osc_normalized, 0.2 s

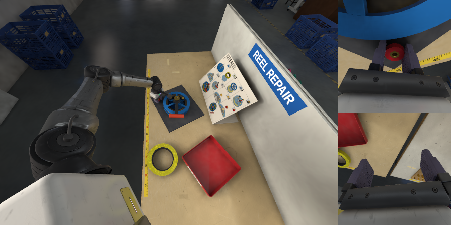R 400 -340 361, 0 0 -100, 0 -100 0, 94. L 453 527 19, 0 0 -100, -96 -29 0, 33. Head 52 60. Camera 200 53 742, 30 39 -87, 79 -61 0

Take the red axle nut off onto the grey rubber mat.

[0.000, 0.000, 0.000, 0.000, 0.000, 0.000, -1.00, 0.000, 0.000, -0.002, 0.000, 0.000, 0.000, -0.15, 0.000, 0.000]
